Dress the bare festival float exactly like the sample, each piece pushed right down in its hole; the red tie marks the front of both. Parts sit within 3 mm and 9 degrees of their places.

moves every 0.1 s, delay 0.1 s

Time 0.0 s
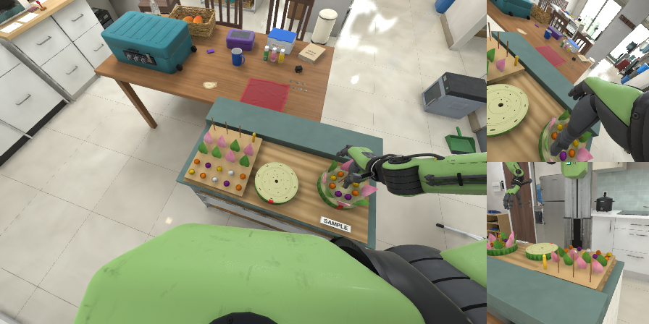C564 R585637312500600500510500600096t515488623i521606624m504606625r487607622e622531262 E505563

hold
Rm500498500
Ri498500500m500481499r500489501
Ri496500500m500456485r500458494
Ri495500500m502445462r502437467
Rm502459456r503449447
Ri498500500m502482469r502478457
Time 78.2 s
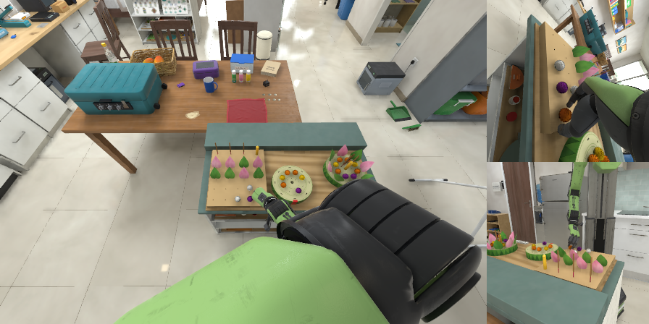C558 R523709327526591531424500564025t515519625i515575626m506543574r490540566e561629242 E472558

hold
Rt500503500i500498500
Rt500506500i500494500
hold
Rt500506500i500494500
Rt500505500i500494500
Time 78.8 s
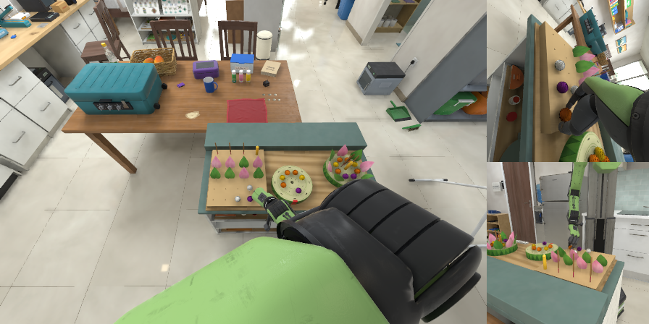C558 R523709328526591531424500565017t515524625i515570626m506543574r490540566e561629242 E472558

Rt500505500i500494500
Rt500502499i500497499
Rt501507498i501492498m500500499r500500499
Rt501513496i502487496m500500497r500500497
Rt501515496i502486496
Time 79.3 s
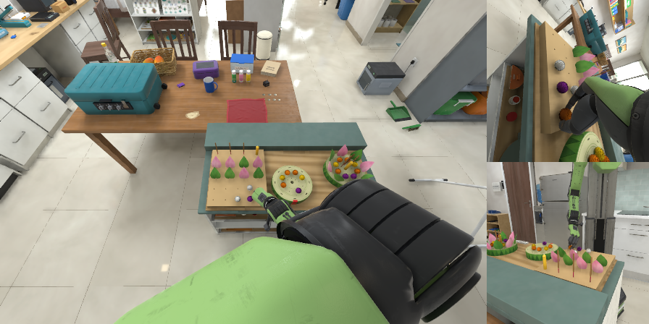C558 R523709328526591531424500565014t515526625i515567626m506543574r490540566e561629242 E472558

Rt501515496i502485496m500500497r500500497
R500494500m500500497r500500497
R500486500m500500497
R500480500m500500497r500500497
R501477500
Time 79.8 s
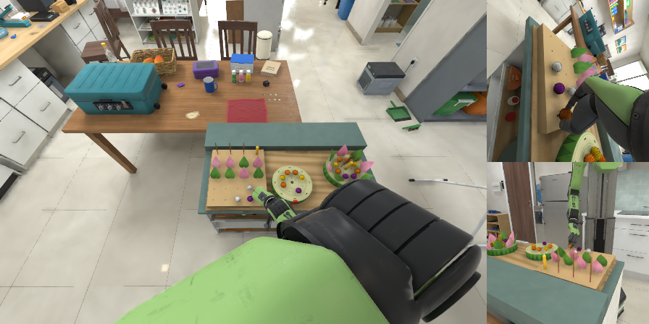C558 R523706328526591531424500565012t515527624i515566625m507544569r490540561e562629242 E472558

R509476503500501499500m500500497r500501497
R521476507500502498500
R535481512500503497500m500500497r500501498
R546487517500505497500
R552493519500507498500m500501498r500501499
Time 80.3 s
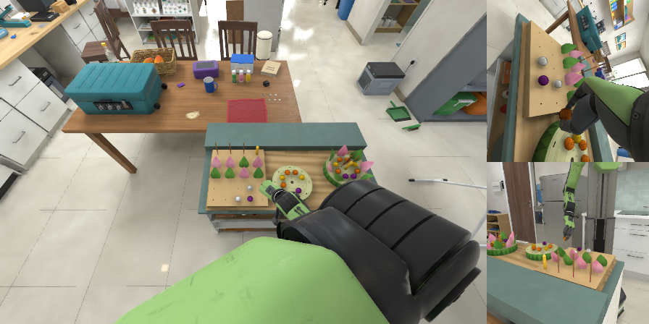C558 R534695331530590530426502567012t515527624i515566625m507544565r490541557e573624243 E472558

R554496520500508499500
R555499520500509500500
R555500521500509500500m500501499r499501499
R553504520501509501500
R549507519501508501500
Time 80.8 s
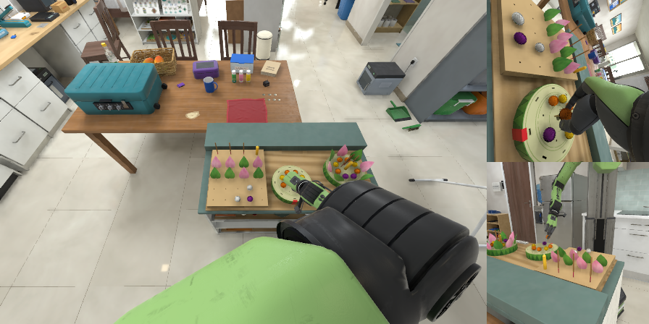C558 R562694340535590525437503578013t515527624i515566625m507545563r490543556e592612255 E472558

R538511514501508502500
R524512510500507502500
R511510505500505502500
hold
R500501501
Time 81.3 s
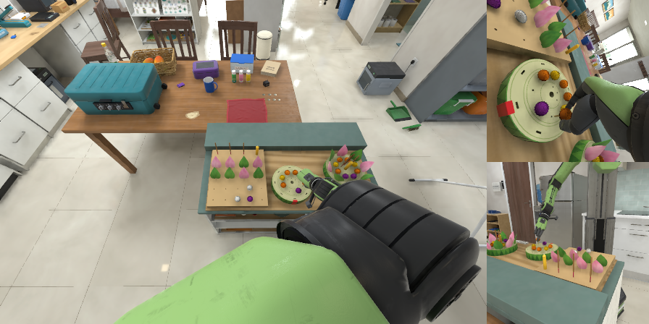C558 R576699345534591522446500584013t515527624i515566625m507545563r489543555e595609260 E472558

hold
R500500501
R500501500
R499503500
R499505500
R500505500
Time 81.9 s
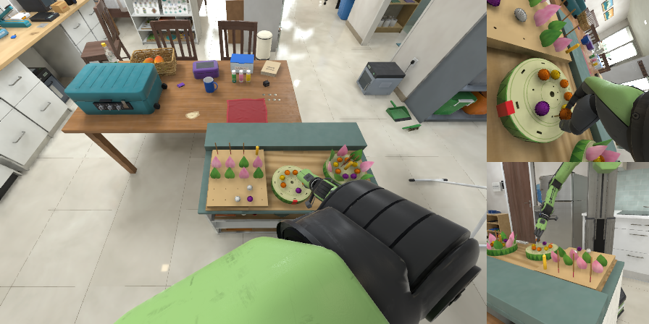C558 R576700345534591522446500584013t515527624i515566625m507545563r489543555e595610261 E472558

R501504501500501500500
R500503502
R500504502500501500500
R500504500
R500504500
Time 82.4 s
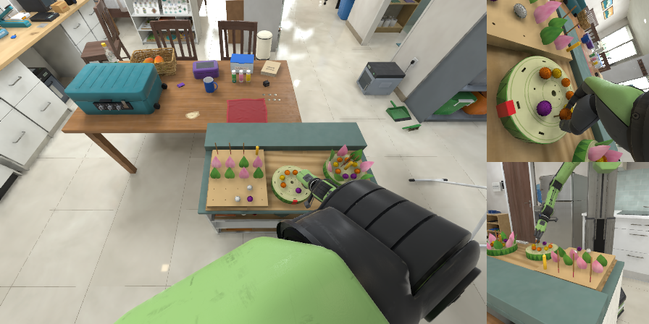C558 R577702346535591522447500585013t514527624i515566625m507545563r489543555e593612261 E472558

R499505500
R499506500
R499506500
R500506500
R500506500
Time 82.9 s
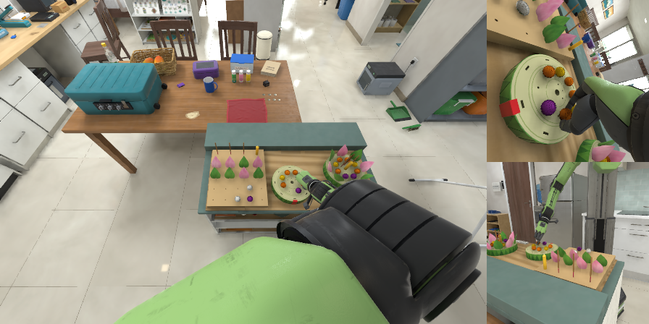C558 R576705345535591522447500585013t514527624i515566625m507545563r489543555e590614261 E472558

R500506500
R500505500
R500503500
hold
hold
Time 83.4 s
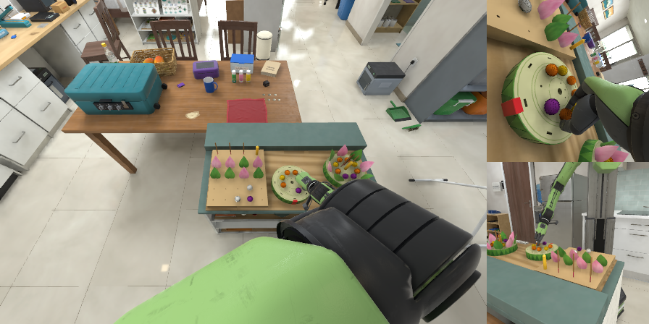C558 R577707346535591522447499585013t514527624i515566625m507545563r489543555e589615261 E472558

Rt501508498i501492498
R500500500t500501500i500499500
Rt500499500i500501500
R500499500t500498500i500503500
R500493500t500497500i500504500
R500487500t500496500i500505500m500499502r500499502
R500483500t501497500m500498506r500499505
R498481499499500500500m500498507
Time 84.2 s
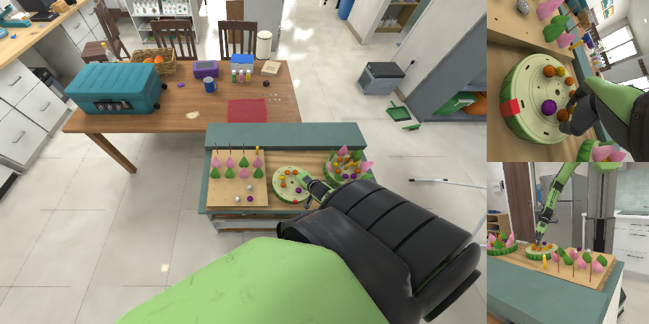C558 R576704345535591522447500585020t514523624i515571626m507545563r489543556e591614261 E472558

R489483497m500499507r501499505
R478487495499500501500m499500506r501499505
R466493491498501503500r500499505
R457496489498503505500
R452497488497504506500i500499500
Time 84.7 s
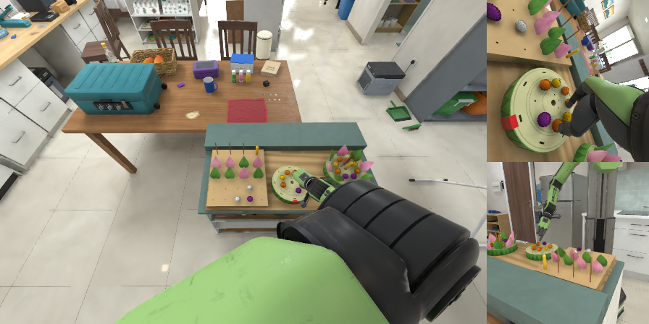C558 R568697343533592520448500585021t515522624i515573626m506543573r490541564e593612259 E472558

R450498487497505507500
R449500487496505508500
R450500487496505509500
R449500487496504509500
R449500486496504509500
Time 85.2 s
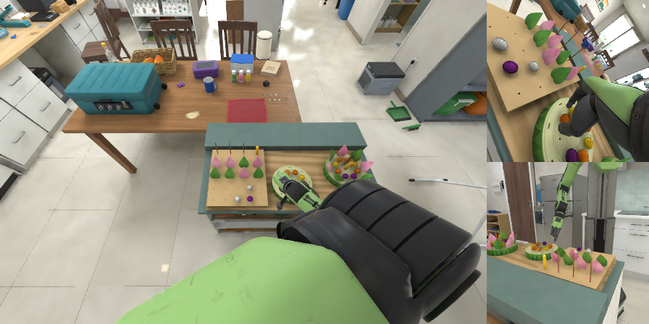C558 R543696337522597512455499589021t515522624i515573626m506543573r490541566e579622252 E472558

R449501486496504509500
R451502486495504510500
R454504488496504509500
R460507489496503508500
R471511492497502506500
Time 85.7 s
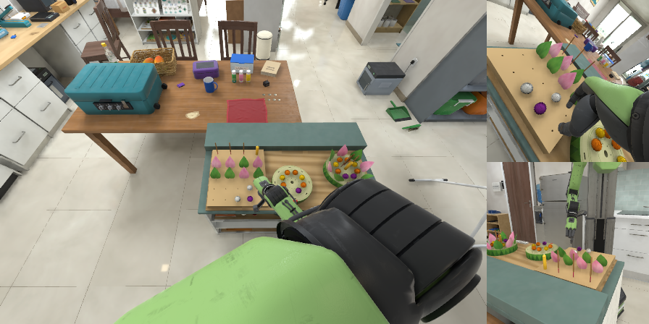C558 R517697331507600503462499592021t515522624i515573626m506543573r490541566e561630246 E472558

R482512495498501504500
R491508497
hold
hold
hold
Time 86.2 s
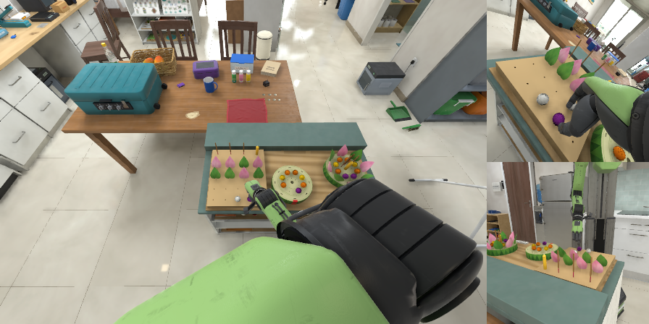C558 R508701328500600500464500593021t515522624i515573626m506543573r490541566e553632245 E472558

R500508500t500497500i500502500
R499516501
R499520501
R500518500m500500501
R500511500
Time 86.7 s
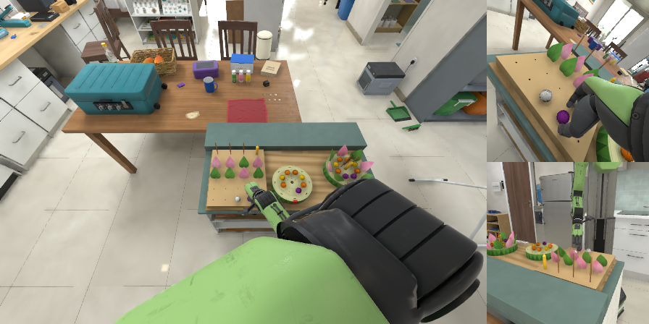C558 R508708328500600500463500593025t515519624i515575626m506543574r489541566e552632246 E472558

R500504500
hold
hold
Rt500505500i500494500
hold
Rt500505500i500494500
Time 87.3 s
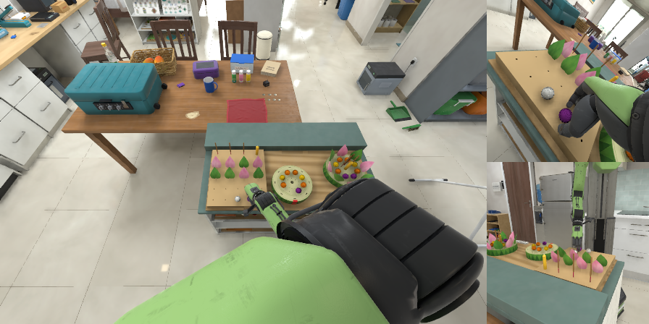C558 R508709328500600500463500593022t515521624i515572626m506543574r490541566e551633247 E472558

Rt500504500i500494500
Rt500504500i500494500
Rt500504500i500494500
Rt500502500i500496499
R500500500500500500500t501507498i501491497m500500498r501500499
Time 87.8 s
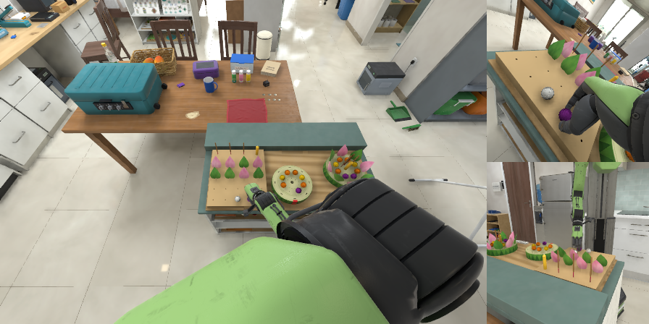C558 R508709328500600500463500593015t515525625i515567626m506543574r490541566e551632247 E472558

Rt501513496i502486495m500500497r500500497
Rt502515496i502486496m500500497
R500496500t502515496i502486496m500500497r500500497
R500489500m500500497r500500497
R500482499m500500497
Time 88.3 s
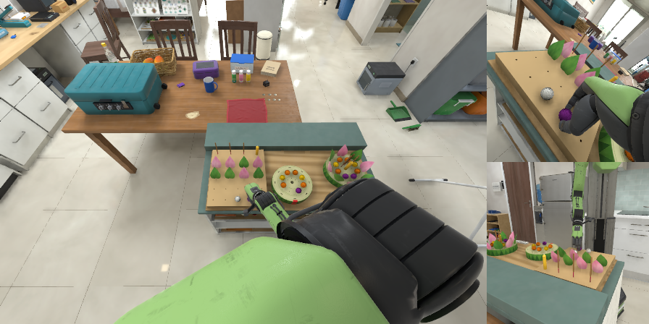C558 R508708328500600500463500593013t515526624i515565625m506543571r490541562e551632247 E472558

R500479500500501500500m500500497r500501497
R506479501500502500500
R515481503500503499500t501514497m500500497r500501497
R528485505499506498500
R541489509499510498500m500500497r500501498
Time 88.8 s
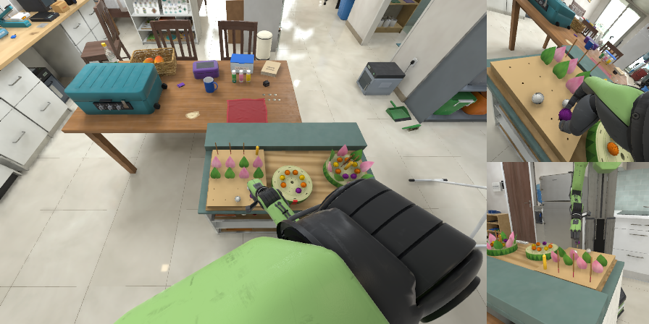C558 R513698329501600500467500594013t515526624i515565625m506543566r490542558e556631245 E472558

R549494510499513499500
R553497511499515500500
R554499511500515500500t501515496m500501499r500501499
R555499512501515501500
R553500511501513500500
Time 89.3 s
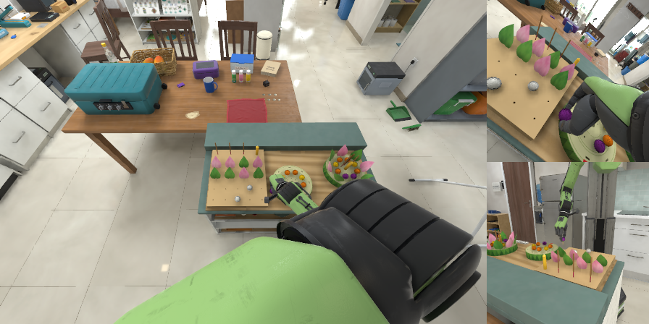C558 R538696334501600498490502599013t515526624i515565625m506544563r490543556e575624251 E472558

R549502510501511500500
R540505508501508500500
R528507506501505500500
R515506504501503500500
hold
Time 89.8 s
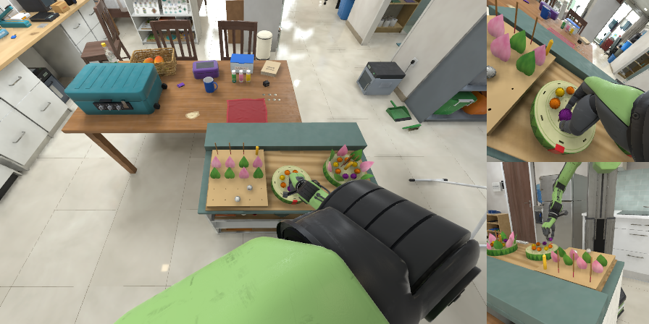C558 R558698337500600500505500600013t514526624i515565625m506544563r490544556e589615256 E472558

R501500501500501500500
hold
hold
R500501501
R499503501
R499505500500499500500
